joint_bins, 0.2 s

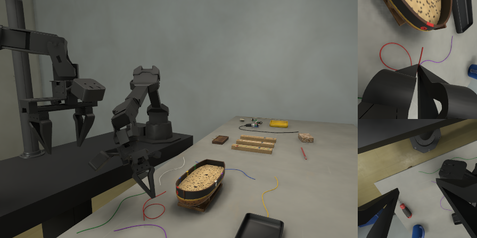R joints 50 7 91 -1 82 50, 312 -173 203, 1 -2 -100, 0 100 -2, 66. L joints 61 48 57 -28 58 -56, 426 -32 60, 50 -8 -86, 66 -61 44, 1. Camera 798 -468 355, -54 82 -19, 83 55 -1

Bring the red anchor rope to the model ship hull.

128 128 128 128 128 128 255 128 129 129 127 126 129 2
